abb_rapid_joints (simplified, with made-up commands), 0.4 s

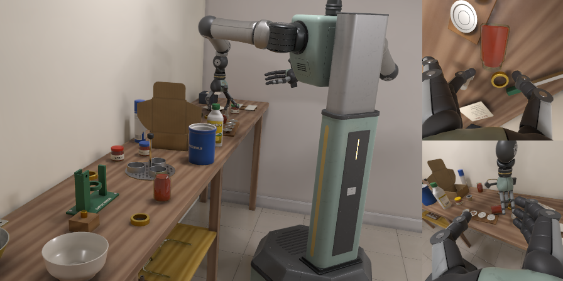R joints 28 59 -52 128 -19 4 144, 454 -7 226, 30 93 -20, 95 -31 0, 79, tips 0 -49 145, 23 47 147, 0 47 147, -23 47 147. L joints 96 31 -116 83 -68 7 41, 587 215 74, 0 0 -100, 20 98 0, 68, tips 0 46 145, 23 -98 133, 0 -39 147, -23 -102 130. Torso joints 689. Base. Camera -1400 1315 590, 84 -45 -29, -46 -89 4
T_ROB_R: MoveAbsJ [27.5,58.5,-51.8,127.8,-19.3,3.8,144.0], v10, fine, tool0;
T_ROB_R: g_MoveTo 78.6;
T_ROB_R: Set_thumb [0.0,-49.2,144.5];
T_ROB_R: Set_index [23.0,47.1,146.5];
T_ROB_R: Set_middle [0.0,47.1,146.5];
T_ROB_R: Set_ring [-23.0,47.1,146.5];
T_ROB_L: MoveAbsJ [95.6,30.6,-115.7,82.9,-68.0,7.4,41.2], v10, fine, tool0;
T_ROB_L: g_MoveTo 67.7;
T_ROB_L: Set_thumb [0.0,45.9,145.2];
T_ROB_L: Set_index [23.0,-97.6,133.5];
T_ROB_L: Set_middle [0.0,-39.5,146.6];
T_ROB_L: Set_ring [-23.0,-101.7,130.0];
Set_torso [689.1];
Set_base [0.0,0.0,0.0];

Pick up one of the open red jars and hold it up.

T_ROB_R: g_MoveTo 79.1;
T_ROB_R: Set_thumb [0.0,-49.4,144.4];
T_ROB_R: Set_index [23.0,47.4,146.5];
T_ROB_R: Set_middle [0.0,47.4,146.5];
T_ROB_R: Set_ring [-23.0,47.4,146.5];
T_ROB_L: g_MoveTo 62.6;
T_ROB_L: Set_thumb [0.0,41.4,145.2];
T_ROB_L: Set_index [23.0,-102.7,129.5];
T_ROB_L: Set_middle [0.0,-40.9,146.6];
T_ROB_L: Set_ring [-23.0,-102.4,128.4];
Set_base [0.1,0.0,0.0];
